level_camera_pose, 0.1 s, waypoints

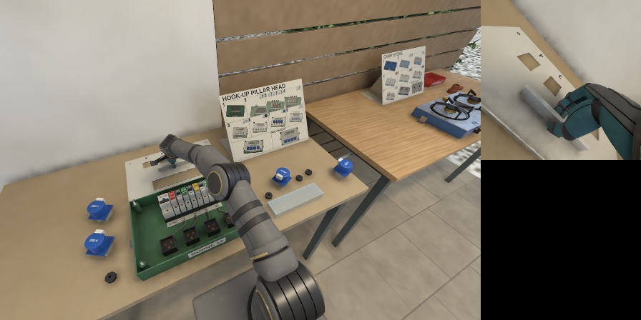R -296 644 626, 0 100 0, -42 0 91, 14, tips 13 26 104, 18 54 105, 4 53 105. Base. Camera 663, 0 70 71, 100 0 0
R426661407500600500458500591014t500500500i500500500m500500500 B500500500

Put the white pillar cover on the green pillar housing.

R426661407500600500458500591011t500502500i500497500m500497500 B500501500
